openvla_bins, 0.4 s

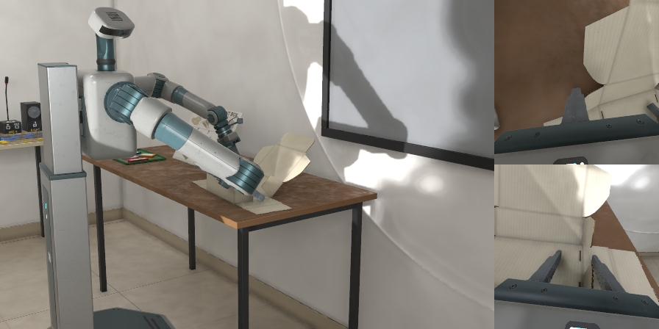R 33 117 2452, 71 52 47, 44 19 -88, 76. L -19 22 2752, 43 90 9, 40 -9 -91, 0. Base. Camera 652, 0 -98 -21

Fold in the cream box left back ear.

128 128 128 128 128 128 151 125 118 85 132 127 140 0 128 128 128
